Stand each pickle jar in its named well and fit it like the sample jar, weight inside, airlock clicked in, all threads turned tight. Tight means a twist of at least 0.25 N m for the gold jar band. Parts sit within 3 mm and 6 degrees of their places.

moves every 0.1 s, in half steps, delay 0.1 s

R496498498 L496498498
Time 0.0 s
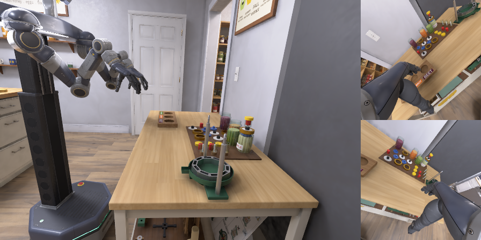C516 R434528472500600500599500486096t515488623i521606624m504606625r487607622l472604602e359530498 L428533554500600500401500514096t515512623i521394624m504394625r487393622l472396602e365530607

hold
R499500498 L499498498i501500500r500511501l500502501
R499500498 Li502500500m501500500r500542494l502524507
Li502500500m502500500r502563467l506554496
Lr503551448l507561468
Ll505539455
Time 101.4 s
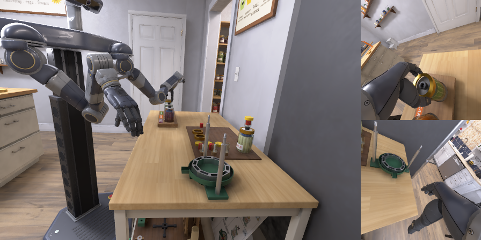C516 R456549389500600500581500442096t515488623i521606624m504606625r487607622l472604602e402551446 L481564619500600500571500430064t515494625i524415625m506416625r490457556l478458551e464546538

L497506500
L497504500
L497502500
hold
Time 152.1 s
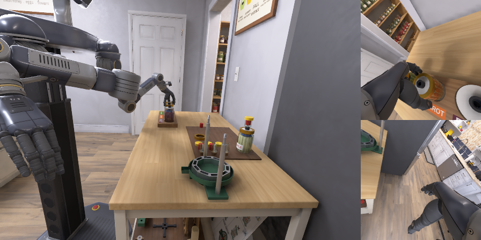C516 R427549330500600500586500449096t515488623i521606624m504606625r487607622l472604602e453514392 L484566589500600500447500415083t515502624i524404625m506404625r490460566l478460558e417560533

L500498500498398501500
L500498500500408503500l501501501
L499498498500424503500
L498498497500452503500e533478511
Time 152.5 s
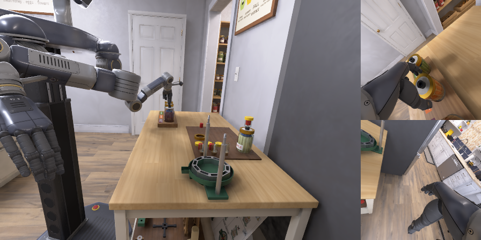C516 R428549330500600500586500449096t515488623i521606624m504606625r487607622l472604602e453513392 L484566589501600500517500401083t515502624i524404625m506404625r490460566l478461559e429555534

hold
hold
L497498500500500500500
hold
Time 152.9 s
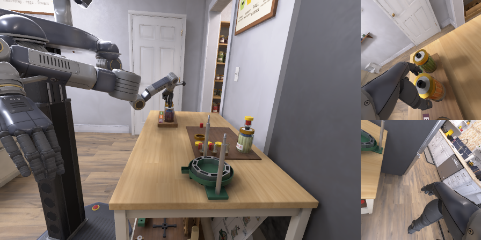C516 R427549330500600500586500449096t515488623i521606624m504606625r487607622l472604602e453513392 L484565589500600500531500405083t515502624i524404625m506404625r490460566l479461560e430554535

Lt500496500i500502500m500503500
L500500500t500488500i500511500m500511500
L500502500t500487500i500512500m500512500
L500500500t500488500i500511500m500512500
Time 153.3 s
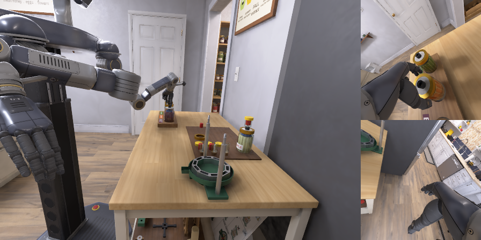C516 R427549330500600500586500449096t515488623i521606624m504606625r487607622l472604602e453513392 L484566590500600500531500405069t515495624i524411626m506411625r490460566l479461560e430554535

Lt500495500i500499500m500501500
Lt501478499i499507500m500508499r500500498l500500498
L499498498500502500500t502462494i498515499m500516497r500500497
L497502500500536500500t503457491i498520499m500520496l501500497
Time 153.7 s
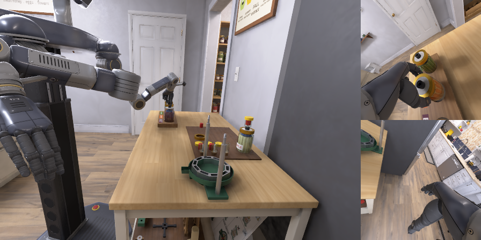C516 R427549330500600500586500449096t515488623i521606624m504606625r487607622l472604602e453513392 L484566589500600500530500405064t515492625i524413626m506413625r490460564l479461558e431554535

L497506500499580498500t503457490i499521498m500523495r500500497
L496508498499602498500t504457489i499521498r500500497l501499497
L497510500500608500500e434522492
L497514500500610500500r500500497l500500498e444510502
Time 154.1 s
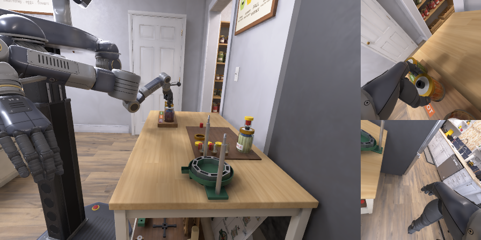C516 R427549330500600500586500449096t515488623i521606624m504606625r487607622l472604602e453513392 L484566589500600500462500408063t515492624i524414626m506413625r490460561l479460555e418559533

L497516500500608500500l500500498e457502509
L499518498498608501500t503458490i498520498m499522496r500499497l500500498e469490523
L497520500497608500500t502460491i498519498m500521496l500499498
L497524500497608500500t502461491m500520496r500499498
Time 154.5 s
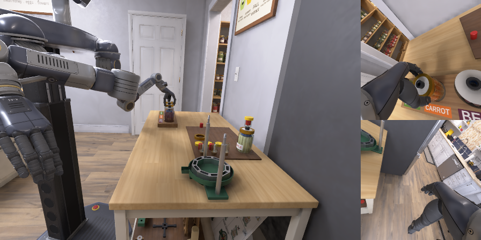C516 R427549330500600500586500449096t515488623i521606624m504606625r487607622l472604602e453513392 L484566589500600501406500465063t516492624i524414625m506413625r490459558l479460552e411556538

L498526501498608501500t502462492i499518498m500519496r500499498l500499499
L498524501497586502500t502463493i499517499m500518497l500499499
L498522501497556502500i499516499r499499499
L497522500498542501500t499464493i499516499m501516498r499499499
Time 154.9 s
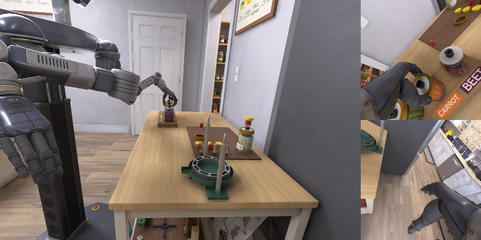C516 R427549330500600500586500449096t515488623i521606624m504606625r487607622l472604602e453513392 L484567590500600501404500527063t520493624i524414625m505415624r490458556l478459551e414547548

L497522500498540501500r499498499
L496522498497528502500t497462493i499517499m501517498
Lt497461492i499518499m501518497r500499500
Lt497460492
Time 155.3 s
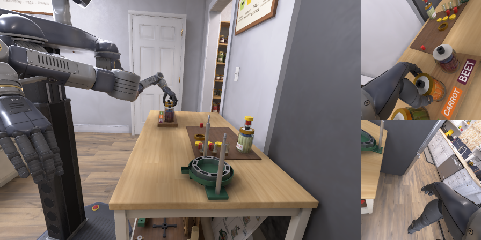C516 R427549330500600500586500449096t515488623i521606624m504606625r487607622l472604602e453513392 L484567590501600500410501544063t522492624i523414625m505415624r490457556l478459551e416543551

Li499519498
L496520498t497465494i499516499m501516498
L496512498t498485499i500507500m500507499
L496504498t500501500i500499500m500499500
L496498498t500502500i500498500m500498500
L498494497t500503500i500497500m500497500
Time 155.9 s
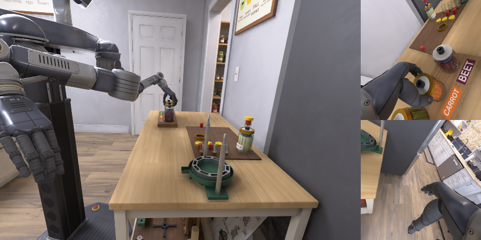C516 R428549330500600500586500449096t515488623i521606624m504606625r487607622l472604602e453513392 L484567590500600500410500544067t523494624i523412625m505413624r490457556l478459551e416543551

L499492496t500503500i500496500m500497500
L498492497t497510499i500492500m501492500r500502503l500500502
L498494497t495507500i500495500m501495501r500501503l500501503
Lt494504500i500499500m501497501r500502506l501502506
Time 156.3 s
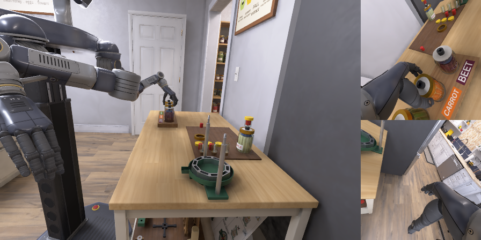C516 R427549330500600500586500449096t515488623i521606624m504606625r487607622l472604602e453513392 L484566589500600500410500545082t520502624i523405625m505406625r490458558l478459553e416543551

Lt496499501
Lm501500500l500500503
Lt498496500i501503500m501502500r500501504l500500503
L497500500t499488500i501511500m500511500
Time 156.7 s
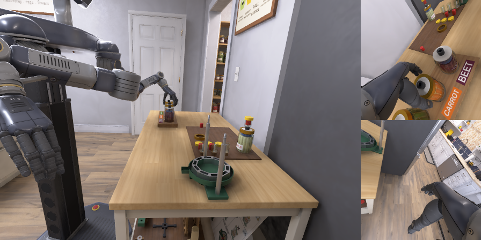C516 R427549330500600500586500449096t515488623i521606624m504606625r487607622l472604602e453513392 L484566589500600500411500545080t516501625i523407625m506406625r490459563l478460558e416543551

L496500501i500512500m500512500
L496500501t500489500i500511500m500512500
Lt500490500i499504500m500503499
Lt501473498i499511500m500510498r500500497l501500498
Lt503458492i498519498m500517496
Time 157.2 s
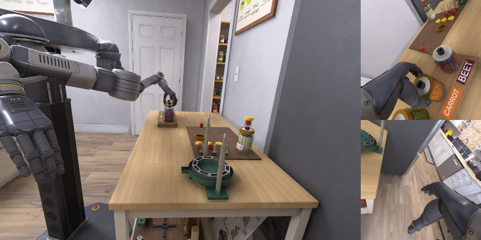C516 R428549330500600500586500449096t515488623i521606624m504606625r487607622l472604602e453513392 L484566589500600500411500545066t515495624i524414625m506414625r490460566l478461559e416543551

L496494498t503458492i498521498m500519496r500500497l501500497
L498488497t503458490i498524497m499522495r500500497
L498484497l501500498
L496482498r500500497l500500498
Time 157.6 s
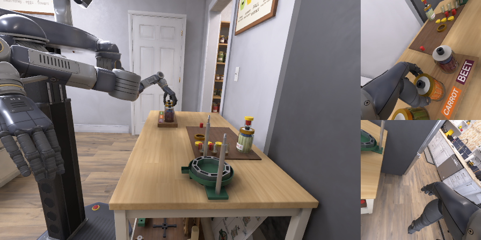C516 R428549330500600500586500449096t515488623i521606624m504606625r487607622l472604602e453513392 L484566589499600499410500545064t515492625i524414625m506414625r490460562l479461556e416542551

Ll500500498
L496494498r500499497l500500498
hold
L498502497t503461492i498522498m500520496r500499498l500499498
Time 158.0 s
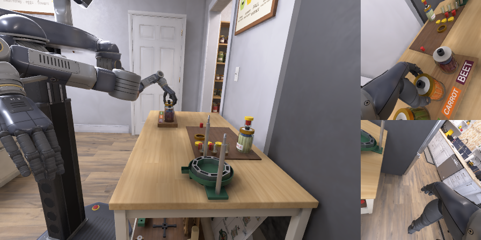C516 R427549330500600500586500449096t515488623i521606624m504606625r487607622l472604602e453513392 L483565589500600500410500545064t515492625i524414625m505414625r490460559l479460554e416542551

L498504497t502462492r500499498
L496504498t502463493i498521498m501519496
L496500498t502464493r500499499l500499499
Lm500518497r499498499
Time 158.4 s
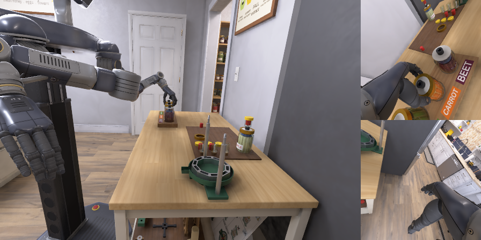C516 R428549330500600500586500449096t515488623i521606624m504606625r487607622l472604602e453513392 L484566589500600500411500545064t515492625i524414625m506414625r490459557l478459552e416543551

L497500500
hold
L497502500t502470495i499517498m500516497
L497500500t500487499i499507500m500507499
L497496500t500501500i500499500m500499500
L497494500t500502500i500498500m500498500
L497490500t500503500i500497500m500497500e495494506
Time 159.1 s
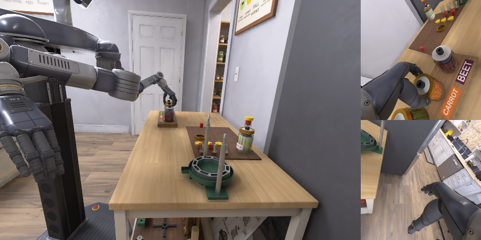C516 R427549330500600500586500449096t515488623i521606624m504606625r487607622l472604602e453513392 L484566589500600499411500545067t515494624i524412625m506412625r490457556l478459551e416543551

L498488497t500503500i500496500m500496500
L498486497t500510499i500490500m500491500r500502504l500501502
L498476497t500511500i500489500m500490500r500501504l501503503
L499462496t500507500i500494500m500495500r500502507l501502505
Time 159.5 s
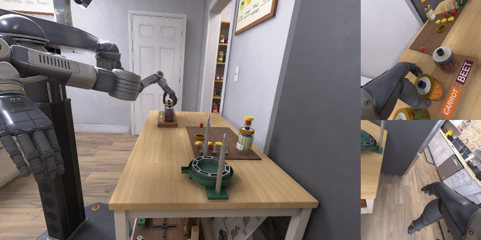C516 R427549330500600500586500449096t515488623i521606624m504606625r487607622l472604602e453513392 L483563589500600500410500545082t515501624i524404626m506405625r490458558l478459552e415541552

L509450478500496500500i500501500l501501503
L522442459500492500500t500499500r500500503
L532456436500486500500i500501500r500500502l500500502
L541478420500482500500r500500502
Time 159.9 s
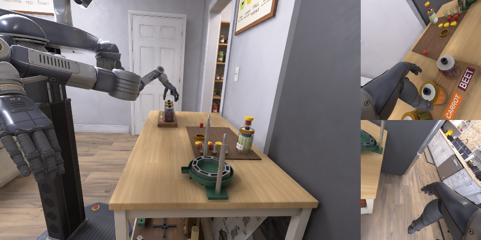C516 R427549330500600500586500449096t515488623i521606624m504606625r487607622l472604602e453513392 L487553583500600500409500540088t515505624i524402626m506402625r490459563l479461556e418542552

L545498412500480500500
L545510412500480500500r500500502l501500502
L545518412500480500500e511534464
L545522412499480498500e511530464
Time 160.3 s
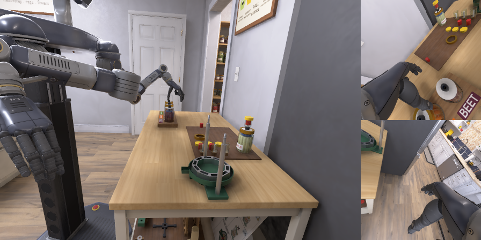C516 R428549330500600500586500449096t515488623i521606624m504606625r487607622l472604602e453513392 L497553564500600500403500526089t515505624i524402626m506402625r490460566l479461559e421550544

L545524412499482498500
L543526414500482500500
L543526414500480500500
L544526415500480500500
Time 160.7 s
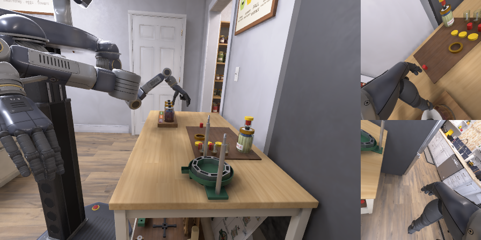C516 R427549330500600500586500449096t515488623i521606624m504606625r487607622l472604602e453513392 L508559545500600500401500511089t515505624i524402626m506402625r490460566l479461559e425556535

L544526415500482500500
L544526415500482497500
L544528415500480497500
L541530415500480500500
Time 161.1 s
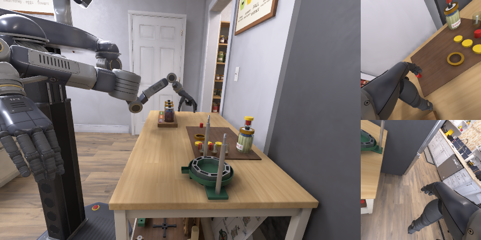C516 R427549330500600500586500449096t515488623i521606624m504606625r487607622l472604602e453513392 L518565526500600500400500496089t515505624i524402626m506402625r490460566l479461559e430559527

L543532416500482500500e531500475
L544536418500482500500e532498476
L541540420500482500500e533498471
L540544423502482499500e532498466
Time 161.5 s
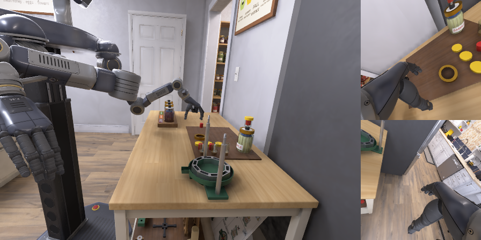C516 R427549330500600500586500449096t515488623i521606624m504606625r487607622l472604602e453513392 L529574507499600500402499482089t515505624i524402626m506402625r490460566l479461559e437559521

L533550433500484497500e526498468
L527554445499488498500
L515548467500492500500
L507536485
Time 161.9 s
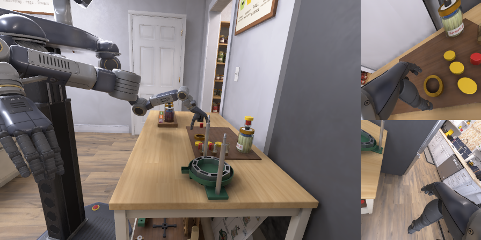C516 R427549330500600500586500449096t515488623i521606624m504606625r487607622l472604602e453513392 L536585494499600500404499471089t515505624i524402626m506402625r490460566l479461559e442559515

L499520496
L497506500499500498500
hold
hold
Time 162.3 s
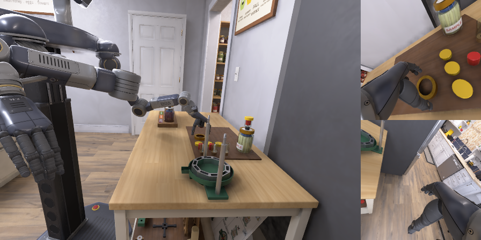C516 R427549330500600500586500449096t515488623i521606624m504606625r487607622l472604602e453513392 L536589493500600500405500470089t515505624i524402626m506402625r490460566l479461559e441559514

hold
hold
hold
L498498501
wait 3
Le507490517
L499498498e513478535
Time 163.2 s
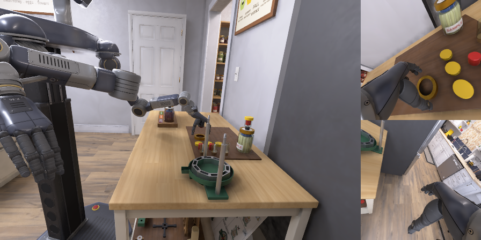C516 R427549330500600500586500449096t515488623i521606624m504606625r487607622l472604602e453513392 L536589493500600500405500470089t515505624i524402626m506402625r490460566l479461559e441559516

Le515472541
Le516468543
Le518464544
Le518460541
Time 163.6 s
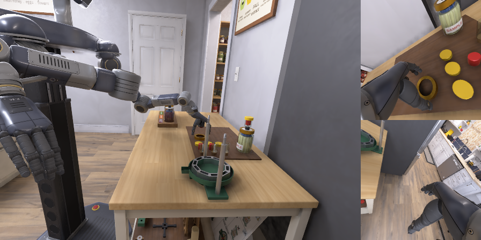C516 R427549330500600500586500449096t515488623i521606624m504606625r487607622l472604602e453513392 L537589493500600500405500470089t515505624i524402626m506402625r490460566l479461559e444552526

Le519456539
Le522452536
Le522450533
L498498501e517464523
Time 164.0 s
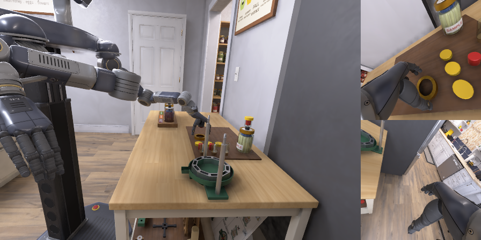C516 R427549330500600500586500449096t515488623i521606624m504606625r487607622l472604602e453513392 L537589493500600500405500470089t515505624i524402626m506402625r490460566l479461559e448542534

Le508484507
hold
hold
hold
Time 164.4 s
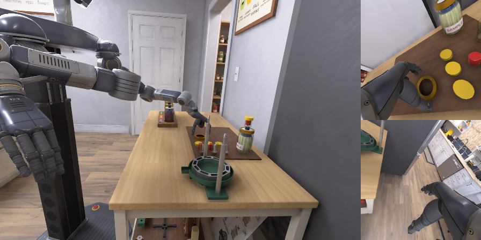C516 R427549330500600500586500449096t515488623i521606624m504606625r487607622l472604602e453513392 L537589493500600500405500470089t515505624i524402626m506402625r490460566l479461559e449540535

L497514500t500497500i500502500m500502500
L497526500t500495500i500504500m500505500
L497526500t500495500i500504500
L497516500t500495500i500504500m500505500
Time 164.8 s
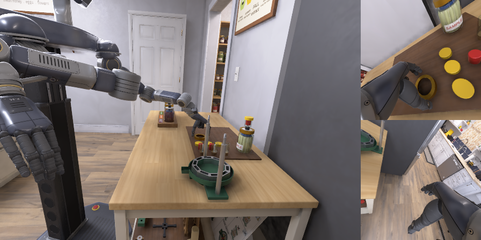C516 R427549330500600500586500449096t515488623i521606624m504606625r487607622l472604602e453513392 L536593493500600500405500470082t515501624i524405626m506405625r490460566l479461559e448542534

L497508500t500495500i500504500m500505500
Lt500495500i500504500m500505500
Lt500495500i500504500m500505500
Lt500495500i500504500m501505500
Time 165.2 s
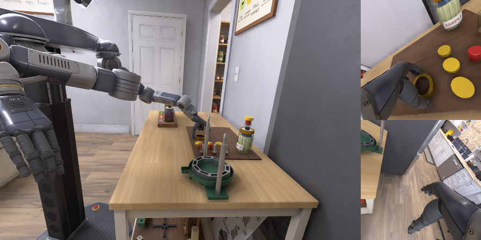C516 R427549330500600500586500449096t515488623i521606624m504606625r487607622l472604602e453513392 L536595493500600500405500470071t515496624i524410626m506411625r490460566l479461559e448542534

Lt500499500i500504500m501501500
Li500504500
Lt500491500m500504499r500500499
L497494500t501474498i499510500m499512498r500500497l500499498
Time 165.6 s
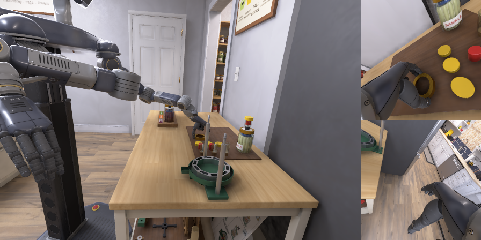C516 R427549330500600500586500449096t515488623i521606624m504606625r487607622l472604602e453513392 L536595493500600500405500470068t515496624i524413626m507412625r490460566l479461559e448542534

L497480502t503459492i498517499m499519496l501500497
L493462508500496500500t503457491i498520499m499521496r500500497l501500497
L483446520500490500500t504457490i498523498m500523495r500500497l501500497e498482521
L470434537500484500500i498523497
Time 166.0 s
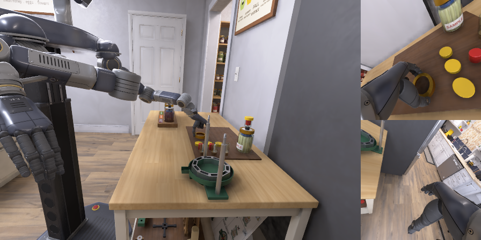C516 R427549330500600500586500449096t515488623i521606624m504606625r487607622l472604602e453513392 L535589494500600500405500468064t515491624i524413626m505413625r490460563l479461556e447540537

L458434551500478500500r500500497l500500498
L451438561500474500500l500500498
L449442565501472502500t503457489r500499497l500500498
L448446568501472502500e471486531
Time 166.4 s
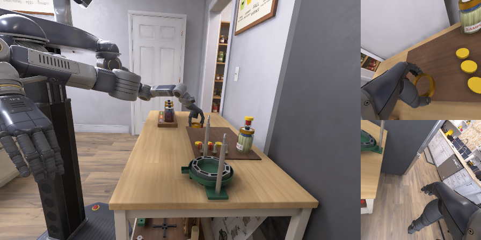C516 R427549330500600500586500449096t515488623i521606624m504606625r487607622l472604602e453513392 L526575506501600500412500452064t515492625i524413625m506414625r490460560l479461554e441539543

L447450569500470500500r500499497l500499498e468486531
L443450572500470500500
L442452570501470502500
L442454570500468503500r500499499l500499499
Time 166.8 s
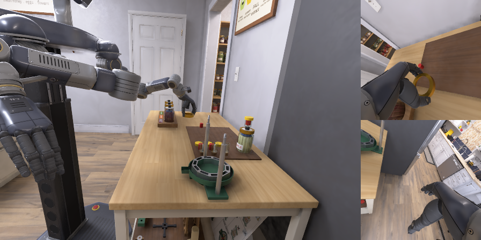C516 R427549330500600500586500449096t515488623i521606624m504606625r487607622l472604602e453513392 L515564522501600500425501434064t515492624i524413625m506414625r490459557l478460552e432537550

L443456572500468503500e467490522
L443458572501468502500e465486523
L443462574501468502500e464488522
L441468576500468500500e460492517
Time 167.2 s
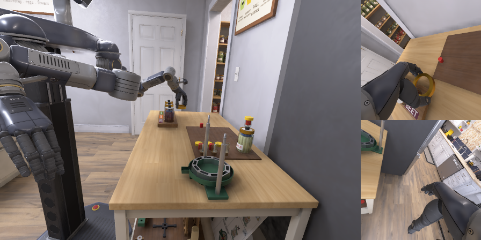C516 R427549330500600500586500449096t515488623i521606624m504606625r487607622l472604602e453513392 L502555538500600500443500418064t515492624i524413625m506414625r490458556l478459551e424535554

L439478575500468500500e455498513
L440492574501468502500e454502509
L449520562501472502500e454514502
L462542546500480500500
